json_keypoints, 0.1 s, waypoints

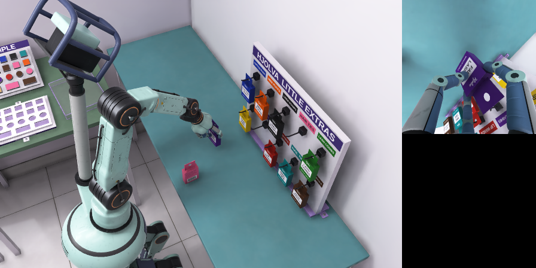R 433 137 954, 44 6 -89, 89 10 45, 46, tips 0 -10 147, 38 17 148, -38 17 148. Base. Camera -35 -839 2231, 26 59 -76, 91 -42 -2
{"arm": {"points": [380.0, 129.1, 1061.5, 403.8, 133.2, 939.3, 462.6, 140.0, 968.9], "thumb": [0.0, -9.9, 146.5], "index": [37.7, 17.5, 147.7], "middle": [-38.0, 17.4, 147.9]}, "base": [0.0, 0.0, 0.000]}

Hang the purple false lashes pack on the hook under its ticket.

{"arm": {"points": [480.4, 61.3, 1057.9, 511.7, 62.1, 939.3, 557.4, 63.2, 962.4], "index": [22.9, 14.1, 145.2], "middle": [-23.2, 14.6, 145.0]}}
